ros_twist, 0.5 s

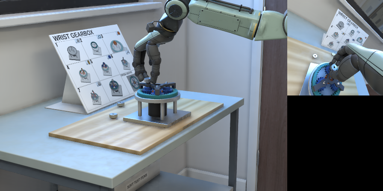R 509 128 145, 1 -1 -100, 97 -23 1, 28, tips 18 33 148, 30 79 150, 8 80 150, -13 50 71. Camera -422 1288 451, 62 -75 -24, -78 -63 -2

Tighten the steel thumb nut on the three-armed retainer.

twist: {linear: {x: -0.001, y: 0.000, z: 0.000}, angular: {x: 0.00, y: 0.01, z: 1.04}}
gripper: {position: 0.029}
thumb: {thumb_x: 0.000, thumb_y: 0.000, thumb_z: 0.000}
index: {index_x: 0.000, index_y: 0.000, index_z: 0.000}
middle: {middle_x: 0.000, middle_y: 0.000, middle_z: 0.000}
ring: {ring_x: 0.000, ring_y: -0.002, ring_z: 0.011}
